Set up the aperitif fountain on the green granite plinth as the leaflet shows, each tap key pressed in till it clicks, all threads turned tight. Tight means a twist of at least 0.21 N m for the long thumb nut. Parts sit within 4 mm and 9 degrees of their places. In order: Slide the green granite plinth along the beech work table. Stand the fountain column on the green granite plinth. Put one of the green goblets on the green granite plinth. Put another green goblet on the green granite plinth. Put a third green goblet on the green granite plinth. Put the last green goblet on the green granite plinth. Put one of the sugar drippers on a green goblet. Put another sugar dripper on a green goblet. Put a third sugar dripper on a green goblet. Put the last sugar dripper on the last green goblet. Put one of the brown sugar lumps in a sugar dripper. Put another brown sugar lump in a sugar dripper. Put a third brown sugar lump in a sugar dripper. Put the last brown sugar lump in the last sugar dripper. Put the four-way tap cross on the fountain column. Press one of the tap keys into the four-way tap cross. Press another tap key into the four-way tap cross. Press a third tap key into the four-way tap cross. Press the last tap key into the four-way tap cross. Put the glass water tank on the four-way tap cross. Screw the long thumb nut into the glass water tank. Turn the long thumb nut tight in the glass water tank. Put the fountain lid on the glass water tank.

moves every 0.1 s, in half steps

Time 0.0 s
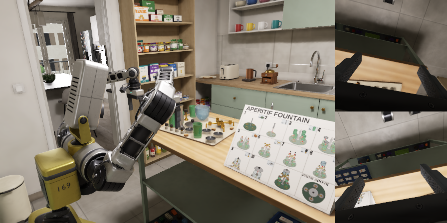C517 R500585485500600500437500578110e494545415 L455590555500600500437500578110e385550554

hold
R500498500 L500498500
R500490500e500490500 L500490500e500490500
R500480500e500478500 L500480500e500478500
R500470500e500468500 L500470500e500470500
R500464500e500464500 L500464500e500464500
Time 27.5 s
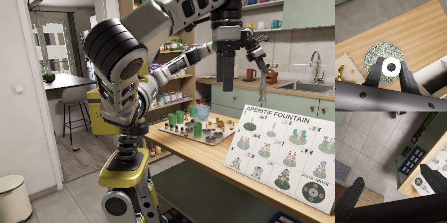C517 R535526386500600500509500600110e481502350 L627542544547588500499500400031e534518560

L503502502
hold
hold
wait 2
L496498502
hold
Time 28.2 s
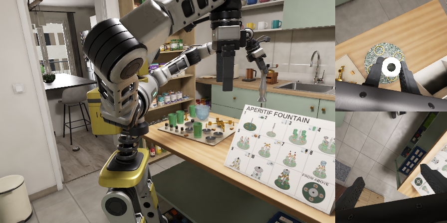C517 R535526386500600500509500600110e481502350 L626542544547588500499500400031e534518560

L499498502
hold
hold
L500508497
L500518497499500502500
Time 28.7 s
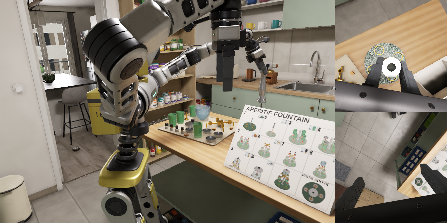C517 R535526386500600500509500600110e481502350 L626543544547588500498500400031e534518560

L500522497
L498522499
L500522500
L499522502
L498522499
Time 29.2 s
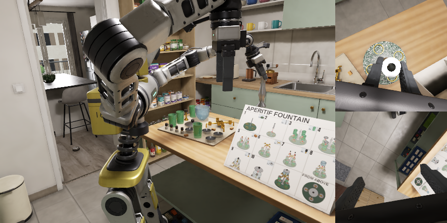C517 R535526386500600500509500600110e481502350 L626550544547588499499500400031e534521562

L498522499
L500528500
L500536500
L499550502
L500564500e495518514
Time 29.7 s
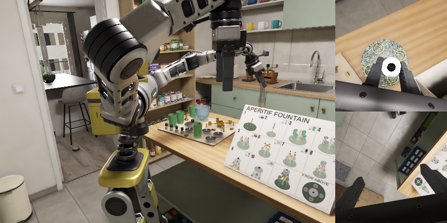C517 R535526386500600500509500600110e481502350 L627561544547588499499500400031e533525565

L500570500
L498570499
L497570500
L499570502
L500570500
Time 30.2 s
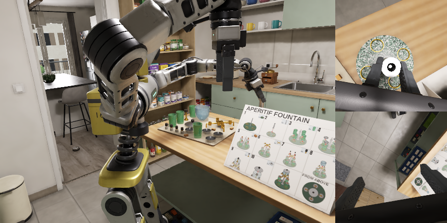C517 R535526386500600500509500600110e481502350 L627581544547588499499500400031e533532568

L500568500
L499562502
L499552502
L499536502
L499522502
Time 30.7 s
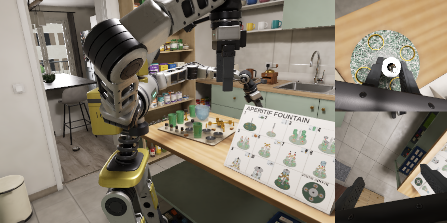C517 R535526386500600500509500600110e481502350 L627595544547588499499500400031e533538569

L499508502
L499502502
hold
hold
L499502502500500500517
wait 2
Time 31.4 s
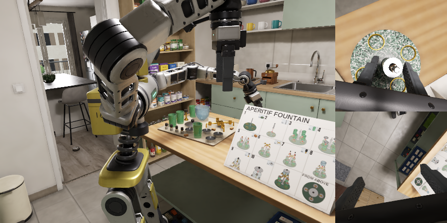C517 R535526386500600500509500600110e481502350 L626596544547588499499500400048e533539569

hold
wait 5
L501500498
hold
L501500498
hold
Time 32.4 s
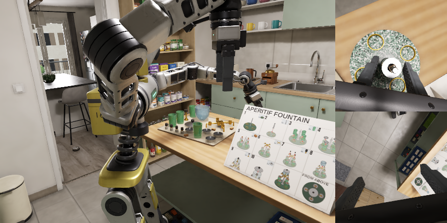C517 R535526386500600500509500600110e481502350 L627596544547588499498500400048e534539569

hold
L500470500
L496440502
L482420511500496503500e486464509
L459424525501492506500e471464523
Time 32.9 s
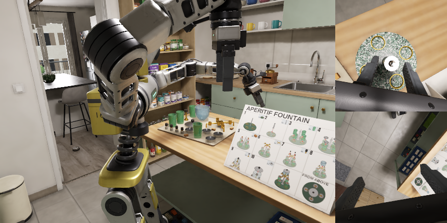C517 R535526386500600500509500600110e481502350 L624583545546589500500500400048e532534570

L432458544500486507500e449482545
L409500559499482512500e436502557
L400524565498480513500e426516560
L400530565499478512500e425522554
L400530565499478512500e421528549
